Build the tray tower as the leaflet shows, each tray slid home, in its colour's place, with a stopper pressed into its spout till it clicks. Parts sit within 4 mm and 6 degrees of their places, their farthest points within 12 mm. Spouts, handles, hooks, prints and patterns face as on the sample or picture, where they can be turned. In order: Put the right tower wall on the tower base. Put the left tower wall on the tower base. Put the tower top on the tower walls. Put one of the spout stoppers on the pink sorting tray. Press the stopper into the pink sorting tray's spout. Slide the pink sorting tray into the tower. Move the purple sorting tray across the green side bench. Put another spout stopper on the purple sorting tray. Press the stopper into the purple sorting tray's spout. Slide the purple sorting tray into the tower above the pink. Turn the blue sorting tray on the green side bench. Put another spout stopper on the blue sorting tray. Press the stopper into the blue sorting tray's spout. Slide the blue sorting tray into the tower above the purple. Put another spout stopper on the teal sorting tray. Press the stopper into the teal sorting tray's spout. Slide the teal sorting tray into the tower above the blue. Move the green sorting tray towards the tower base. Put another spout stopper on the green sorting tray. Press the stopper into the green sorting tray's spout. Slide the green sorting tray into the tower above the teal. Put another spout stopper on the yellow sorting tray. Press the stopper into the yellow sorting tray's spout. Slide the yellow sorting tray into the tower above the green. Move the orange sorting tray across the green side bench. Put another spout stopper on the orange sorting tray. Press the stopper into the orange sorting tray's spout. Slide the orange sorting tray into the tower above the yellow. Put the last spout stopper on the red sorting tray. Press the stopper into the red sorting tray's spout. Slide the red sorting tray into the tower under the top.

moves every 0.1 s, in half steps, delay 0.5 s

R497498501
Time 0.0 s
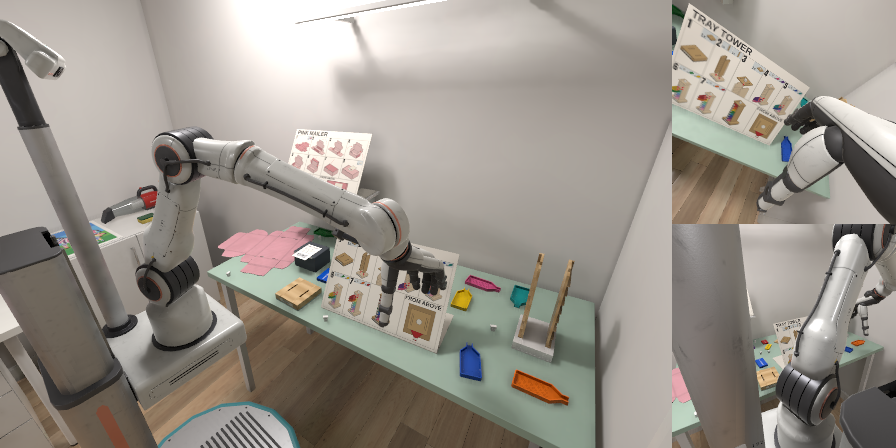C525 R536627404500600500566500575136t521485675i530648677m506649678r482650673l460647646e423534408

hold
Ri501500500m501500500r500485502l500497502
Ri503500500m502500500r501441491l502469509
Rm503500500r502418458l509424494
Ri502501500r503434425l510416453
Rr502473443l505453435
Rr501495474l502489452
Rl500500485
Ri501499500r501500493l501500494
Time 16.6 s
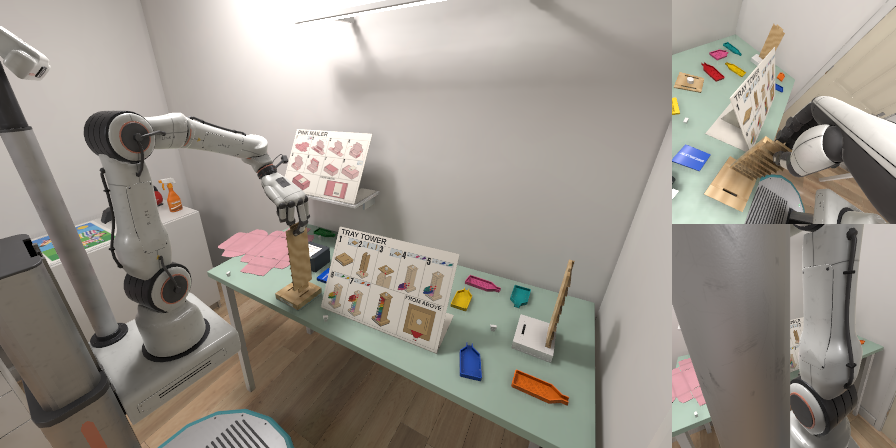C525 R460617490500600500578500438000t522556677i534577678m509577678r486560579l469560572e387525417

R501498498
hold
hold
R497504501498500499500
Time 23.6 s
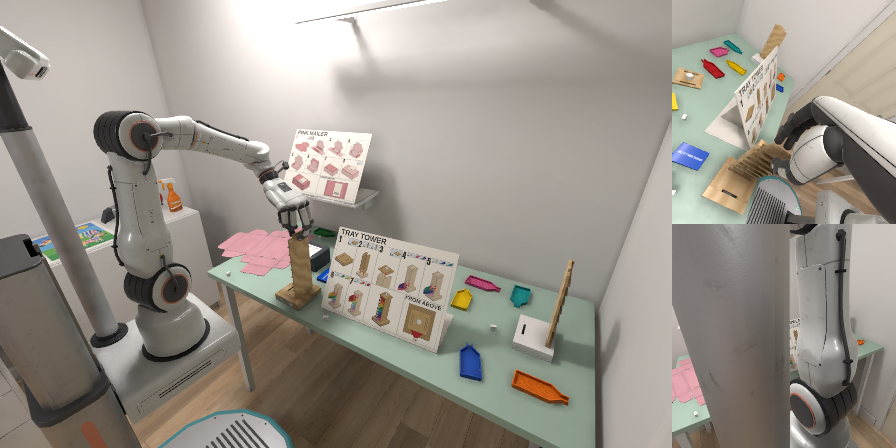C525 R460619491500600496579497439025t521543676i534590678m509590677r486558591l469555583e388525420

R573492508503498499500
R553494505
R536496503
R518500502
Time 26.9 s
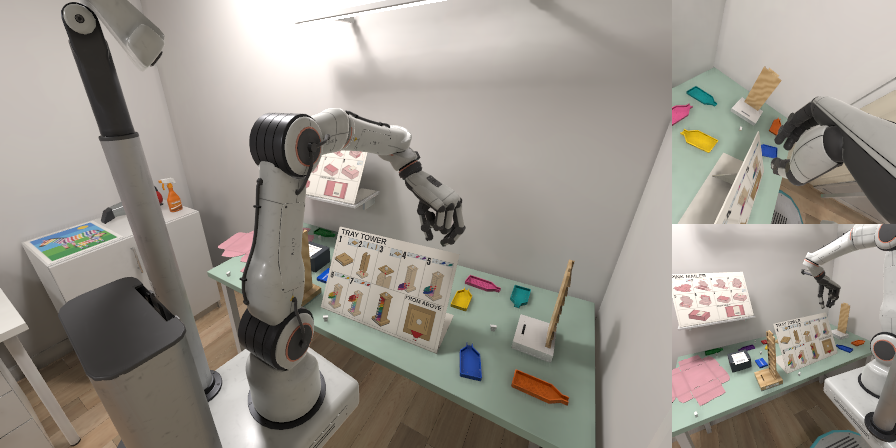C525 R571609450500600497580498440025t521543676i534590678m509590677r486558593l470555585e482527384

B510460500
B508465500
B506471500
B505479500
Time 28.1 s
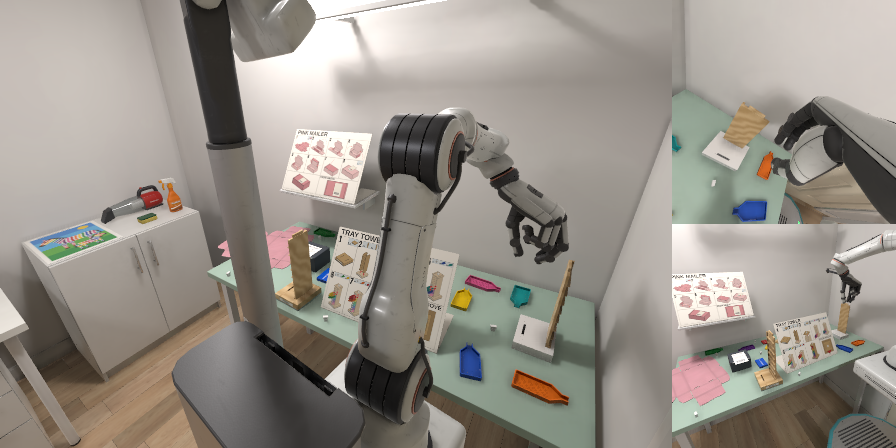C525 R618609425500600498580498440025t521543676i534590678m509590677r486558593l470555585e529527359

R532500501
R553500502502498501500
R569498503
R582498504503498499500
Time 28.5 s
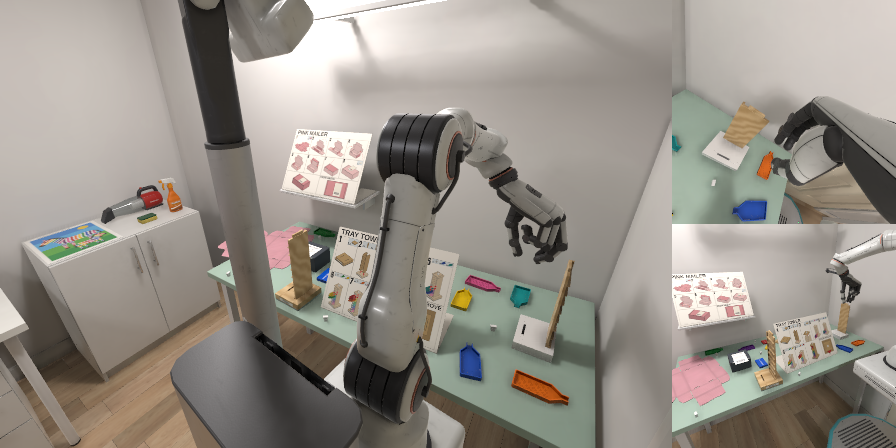C525 R618609425500600497580498440025t521543676i534590678m509590677r486558593l470555585e529527359

R584500505503498499500
R579506505501496498500
R566512504
R543516503502498497500
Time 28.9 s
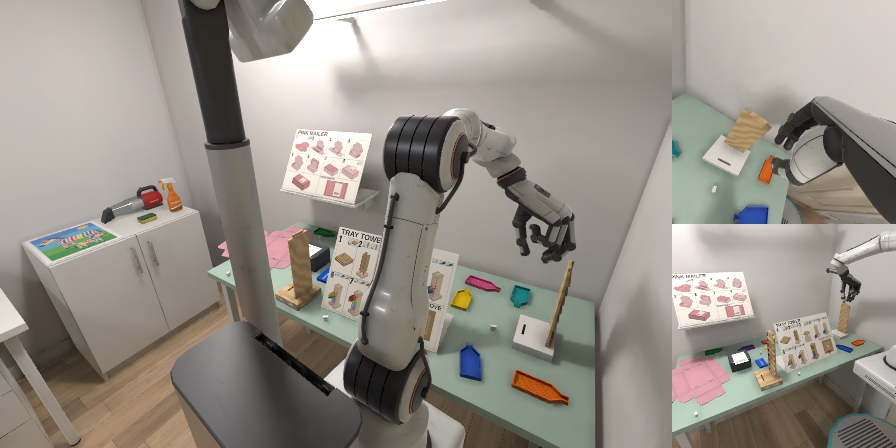C525 R624609426500600498581499441025t521543676i534590678m509590677r486558593l470555585e532529362

R523518500
R510510499
hold
hold
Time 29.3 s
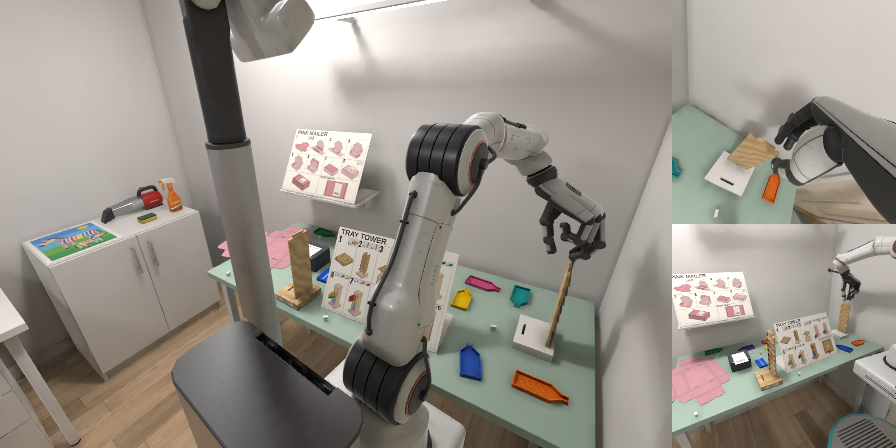C525 R644610428499600498582500443025t521543676i534590678m509590677r486558593l470555585e544534370

hold
hold
hold
R497498498502500501500
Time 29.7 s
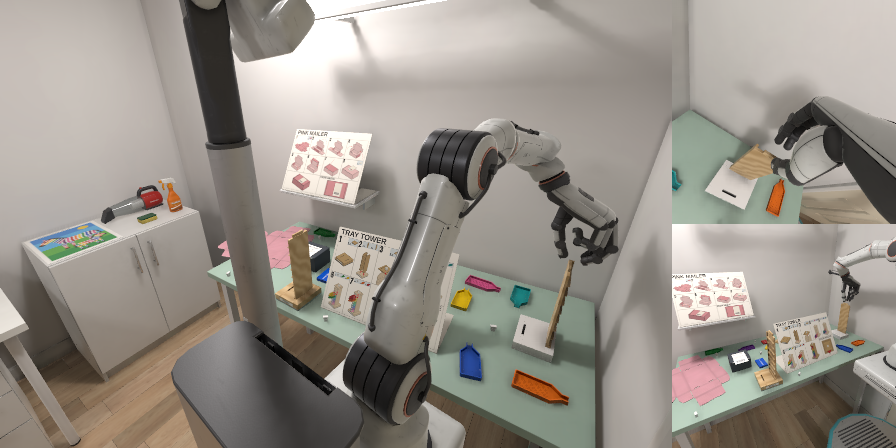C525 R650613428500600499582500443025t521543676i534590678m509590677r486558593l470555585e546535371

R496498500
hold
hold
hold
R497516498t500504500i500496500m500496500
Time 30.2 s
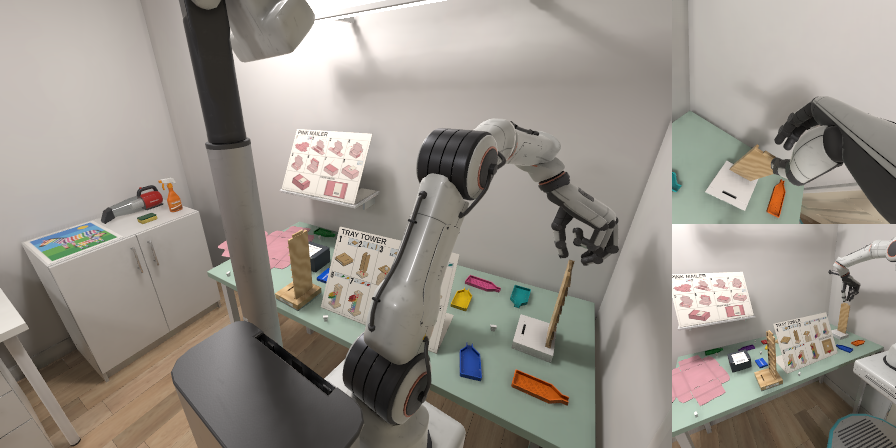C525 R649613428500600499582499443025t521543676i534590678m509590677r486558593l470555585e546535371

R494534499
R496540500t500504500i500496500m500496500
R497534498i499499500m499500500l500500499
R497530498t501509498i499496499m499496499r500500497l500501497
R498526499t500503500i500496500m500496500r500500501l501500500
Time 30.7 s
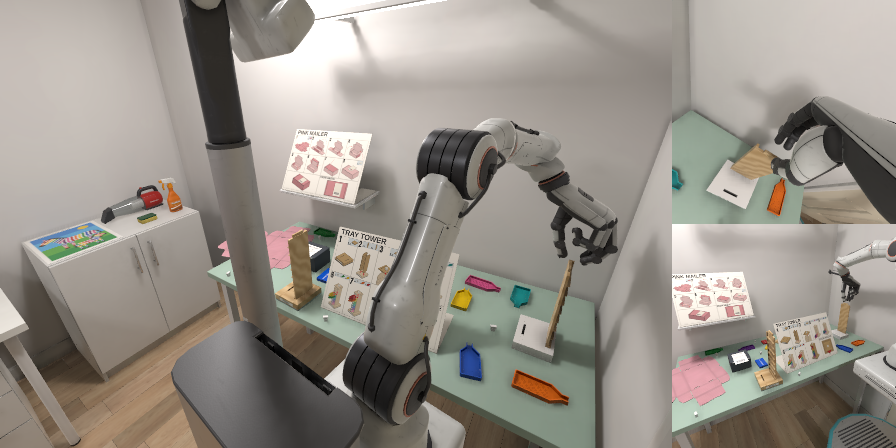C525 R649613428500600500582500443025t521543676i534590678m509590677r486558593l470555585e546535371

R498516499t499502501l500500501
Rt499500501i500497501m500497501
Rt500503500i500496500m500496500
R499498497t500505500i500495500m500496500
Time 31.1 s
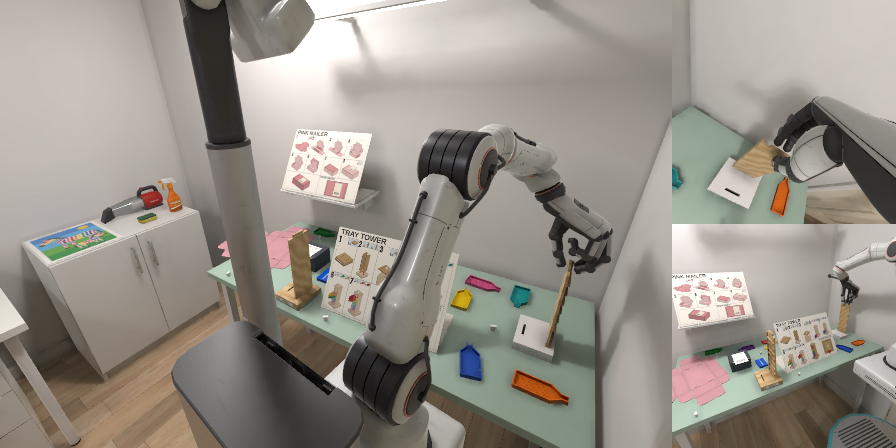C525 R648622428500600500582500443016t522548676i534585678m509586677r486558593l470555584e547536372

Ri500495500m500496500
Rt500501500i500499500m500500501
R498498499t501510496i499496498m500497498r500500498l501500498
R498488499t502519493i498492496m499493496r500500496l501501496
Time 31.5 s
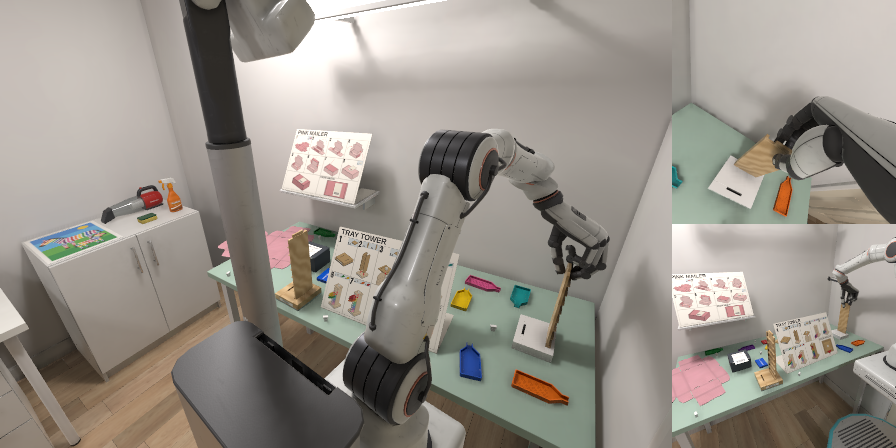C525 R648625429500600500582500443007t521552677i534581678m509581678r486557594l469556585e547536372

R498472499t502524491i497489495m499490494r500500496
R499458497t502522492r500500496l501501496
R497452498i497489496m500490495r500500496l501501497
R491448504500498500500t503522492r500500496l501501497
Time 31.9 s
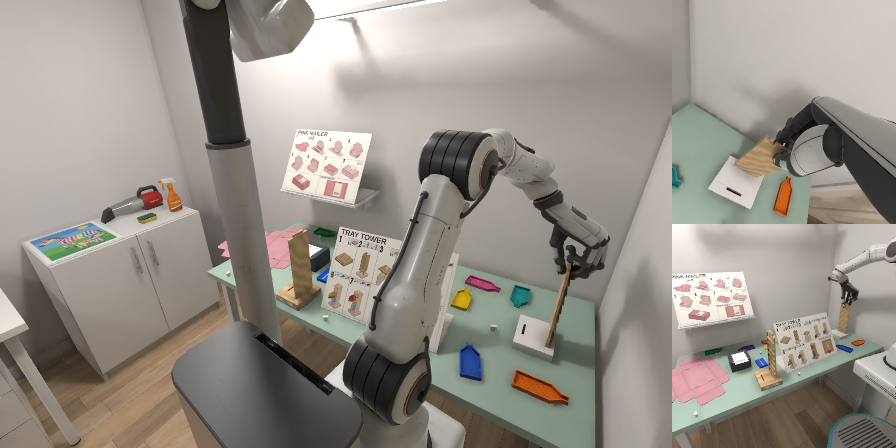C525 R648625429500600500582500443003t521553677i534578679m509578678r486557594l469556585e547536372

R482448510501496498500r500501496l500501497
R469452519501492498500
R459456524501486498500i498488496r499501496l500501497
R456464524503486499500
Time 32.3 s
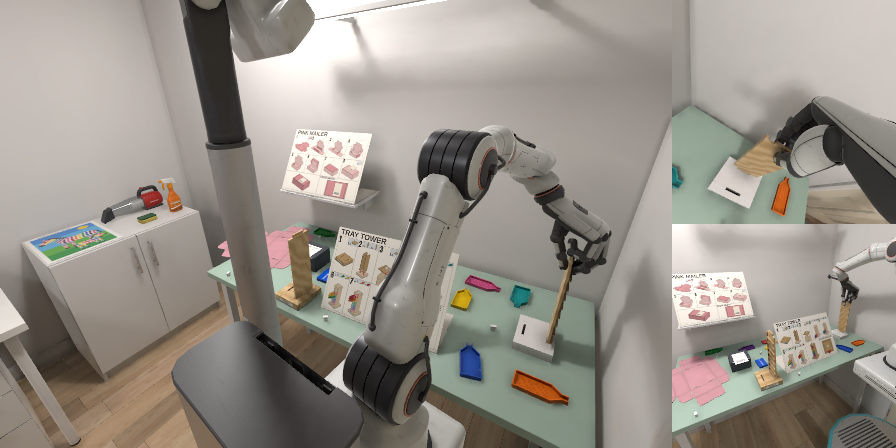C525 R648619429500600500582500443000t521556676i533577678m509578677r486557589l470557579e546535371

R460472522503488499500r499501497l500501497
R470482517503492499500
R478486512503494499500r500502498
R488492504
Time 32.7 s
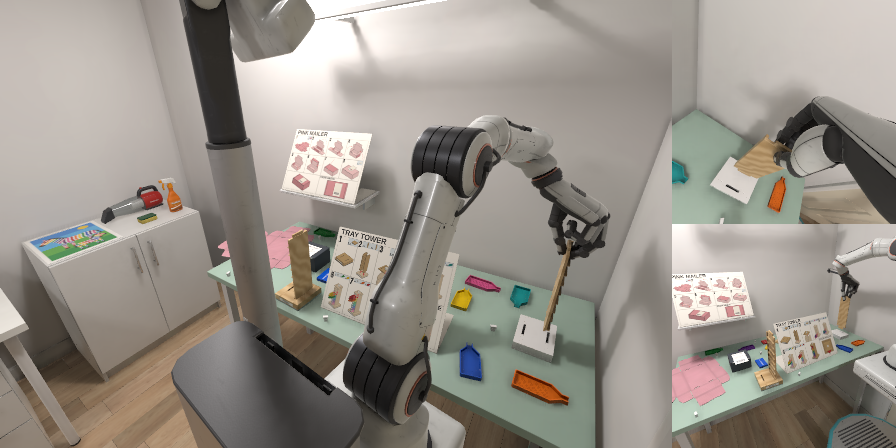C525 R645610431501600500584500446000t521556676i533578678m510578677r486558584l470558576e543533370

hold
hold
hold
B500501500
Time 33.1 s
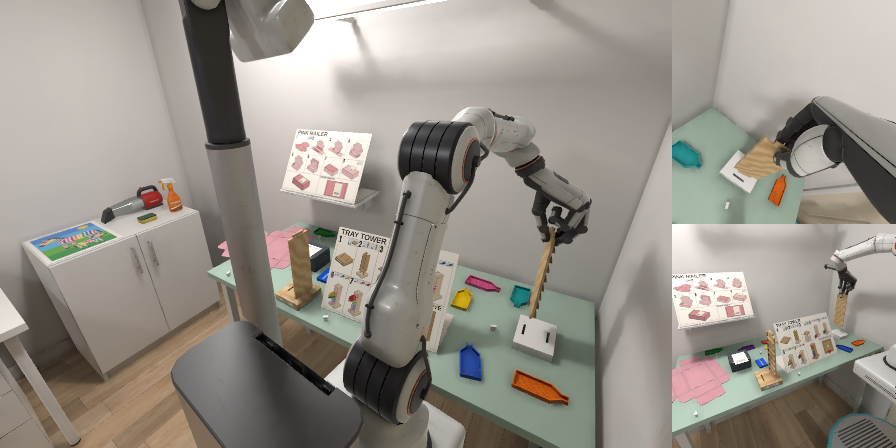C525 R636604437502600502589499454000t521556676i534577678m510578677r486559581l469559573e537531366

B500505500
B501514500
B503525500
B504535500
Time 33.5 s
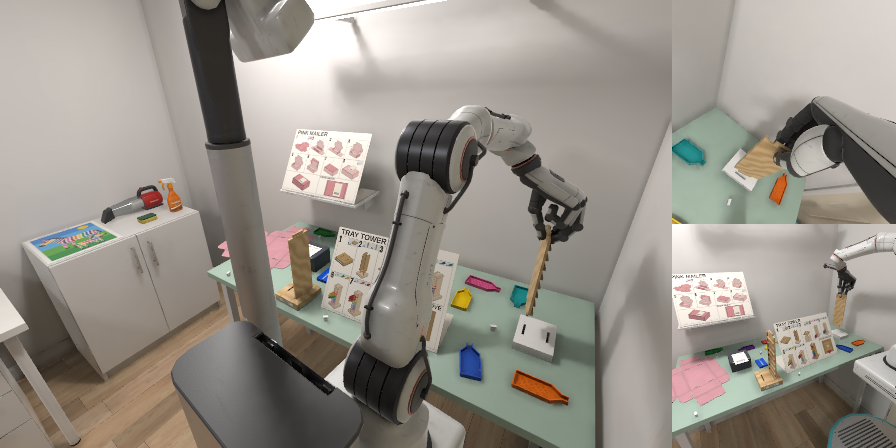C525 R635603437502600503589500455000t521556676i534577678m510578677r486560580l469559572e536531366

B505543500
B505551500
B505556500
B506562499
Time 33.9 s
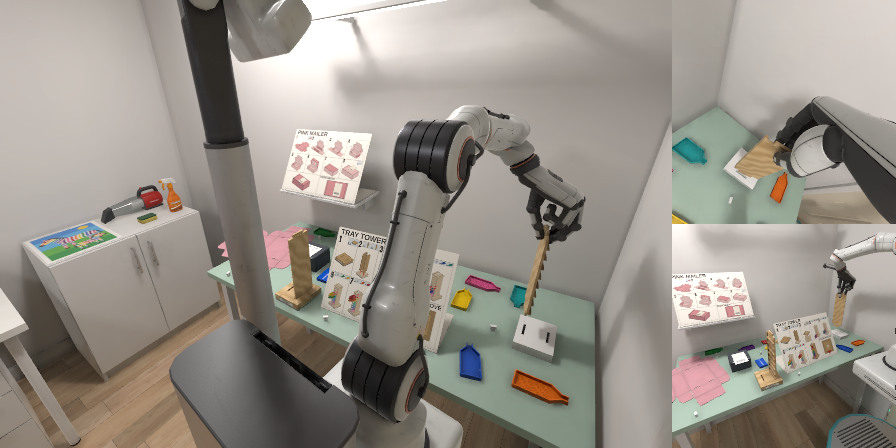C525 R634603439501600503589500455000t521556676i534577678m510578677r486560580l469559572e535531368

B507564499
B507567500
B507566500
B506564500
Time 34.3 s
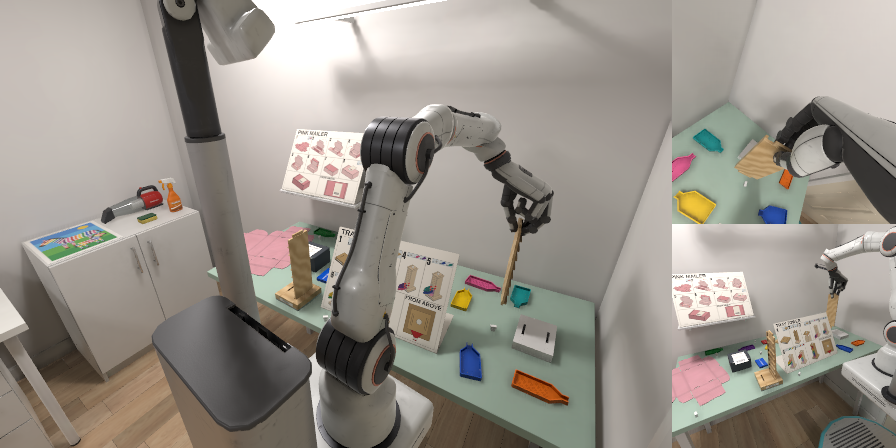C525 R619603455501600503589500455000t521556676i534577678m510578677r486560580l469559572e517531386

B506563500
B506558500
B506552500
B504544500
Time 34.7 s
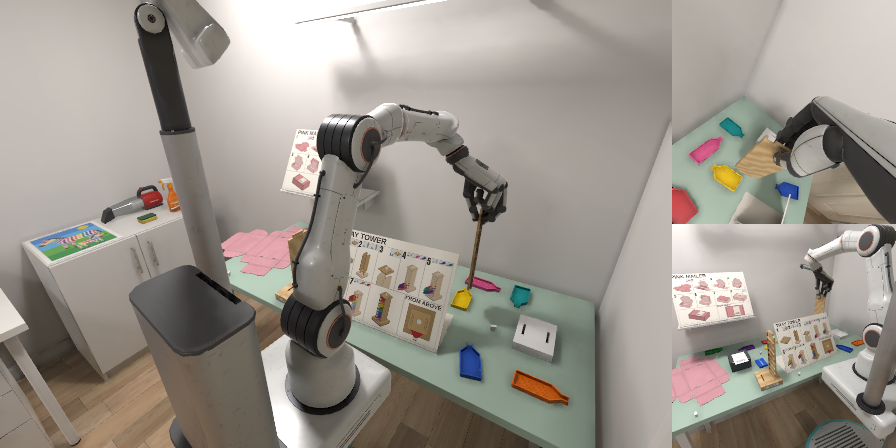C525 R601603473502600503589500455000t521556676i534577678m510578677r486560580l469559572e503531402

B503536500
B503527500
B502517500
hold
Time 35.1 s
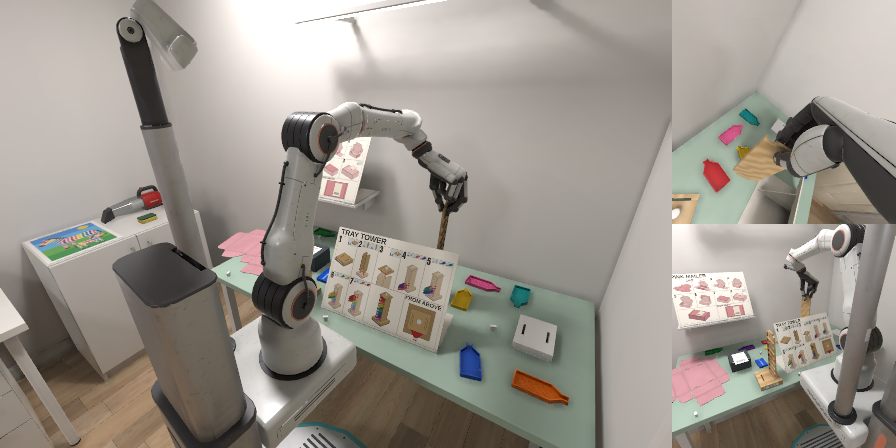C525 R580603496502600503589499455000t521556676i534577678m510578677r486560580l469559572e480531426

hold
hold
hold
hold
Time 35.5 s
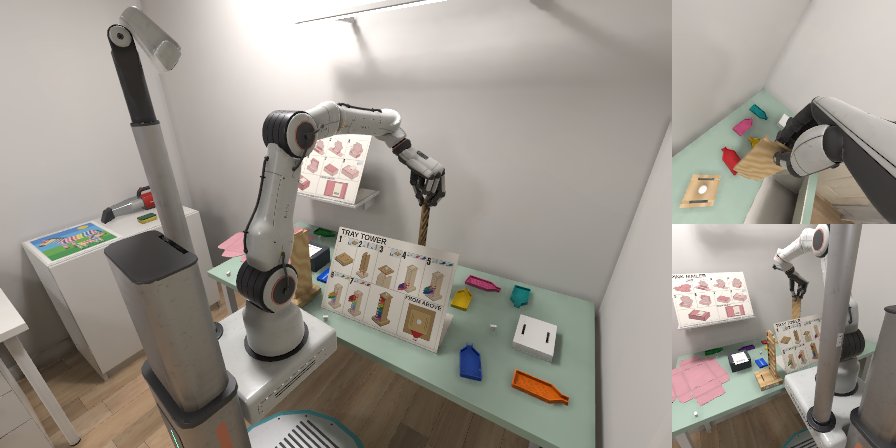C525 R570603506502600502589499455000t521556676i534577678m510578677r486560580l469559572e471530436

R481496500
R462496504
R442494513
R431492523500502500500
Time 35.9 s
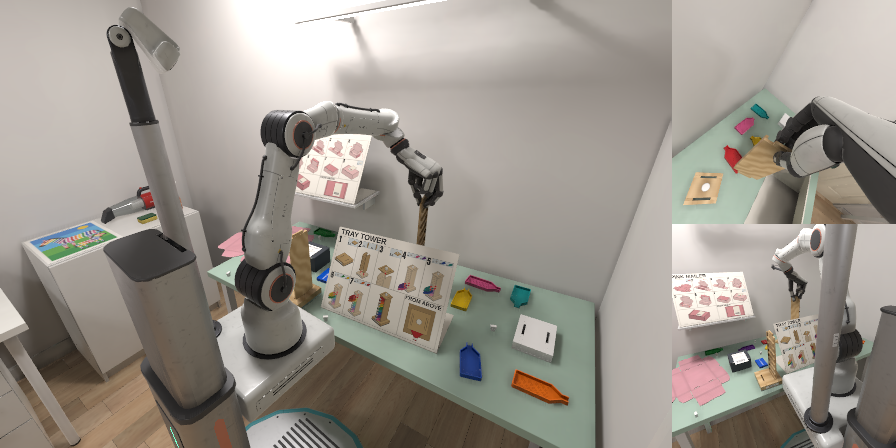C525 R570603506502600503589500455000t521556676i534577678m510578677r486560580l469559572e471531436

R422492534500504500500
R413492540500506500500
R413490540502508501500
R413490540504510500500
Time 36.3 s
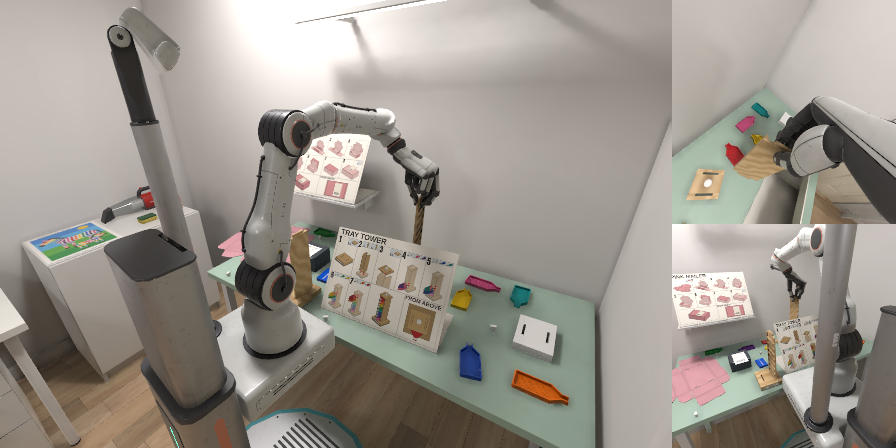C525 R564603508502600503589500455000t521556676i534577678m510578677r486560580l469559572e468529434

R413490537504512500500
R409490535503512499500
R409492533503516499500
R406494529503518499500
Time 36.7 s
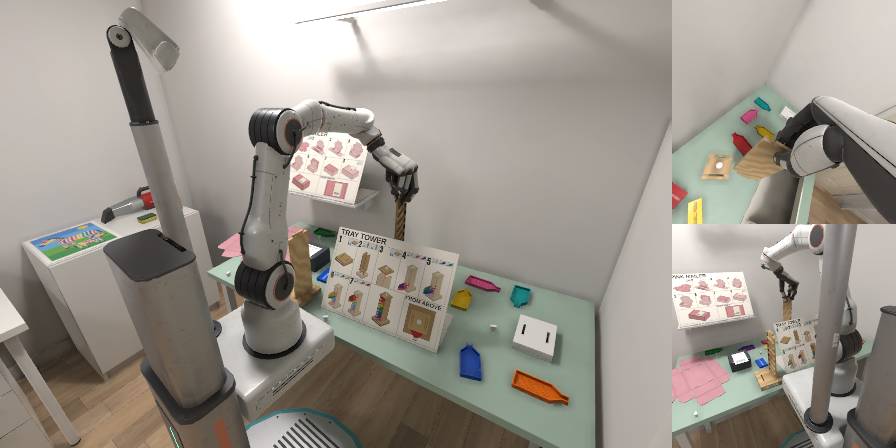C525 R547601516503600503587499451000t521556676i534577678m510578677r486560580l469559572e463529435

R407494524502518501500
R406494519502520501500
R404496513501520503500
R402500505500518504500
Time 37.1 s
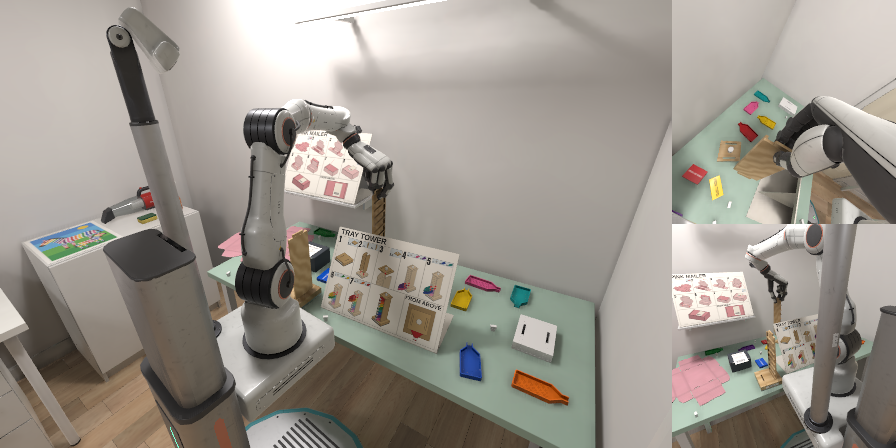C525 R527599524506600506582498443000t521556676i534577678m510578677r486560580l469559572e460529438

R405500497500516504500
R406502488500514504500
R407504479497510505500t504521492m498490495r499501499
R410506470496506507500
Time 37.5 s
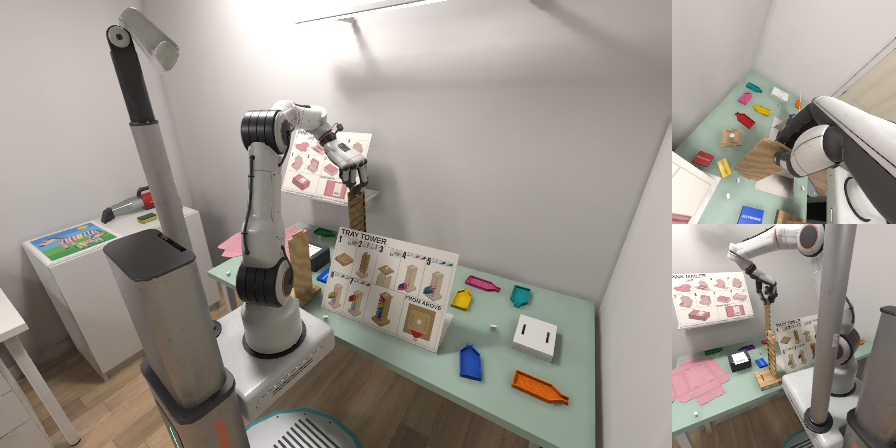C525 R507598530508599506573498432000t521556676i534577678m510578677r486560580l469559572e456531443

R413510462495502508500
R415514454495498508500
R421518448496492507500
R427522443496486507500
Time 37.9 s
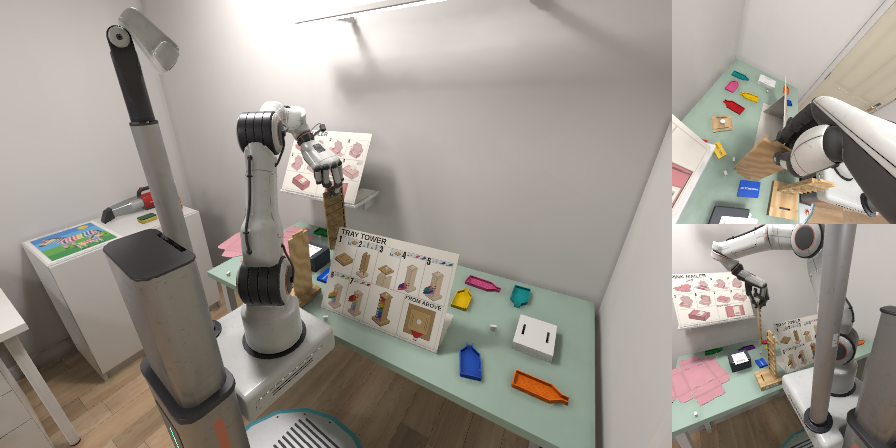C525 R488599529508600505566499424000t521556676i534577678m510578677r486560580l469559572e453531444

R433528437496482507500
R443534436494482506500
R455540444495482504500
R468540457498486503500
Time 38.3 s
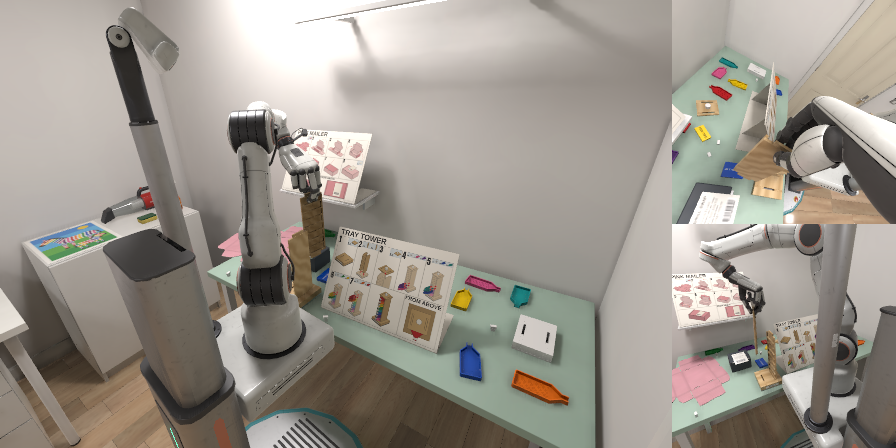C525 R468601522504600502564499423000t521556676i534577678m508578677r485561579l469560572e449529440

R481536469498492503500
R492528483
R498514492
hold
